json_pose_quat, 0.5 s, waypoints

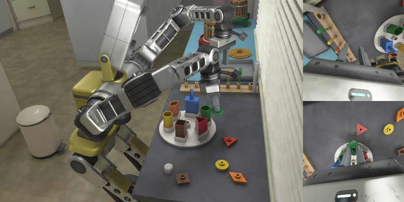R 447 9 142, 17 2 -99, 18 -98 1, 16. L 425 248 198, 0 -1 -100, -51 -86 1, 32. Base. Camera 586 -871 765, -34 76 -55, 93 35 -10
{"right": {"position": [0.447, 0.009, 0.142], "rotation": [0.004, -0.992, -0.090, -0.086], "gripper": 0.016}, "left": {"position": [0.425, 0.248, 0.198], "rotation": [0.006, 0.964, -0.264, 0.002], "gripper": 0.032}, "base": [0.000, 0.000, 0.000]}

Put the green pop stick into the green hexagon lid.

{"right": {"position": [0.395, 0.055, 0.135], "rotation": [0.006, -0.993, -0.083, -0.083], "gripper": 0.009}, "left": {"position": [0.485, 0.346, 0.166], "rotation": [0.001, 0.984, -0.176, 0.003]}}
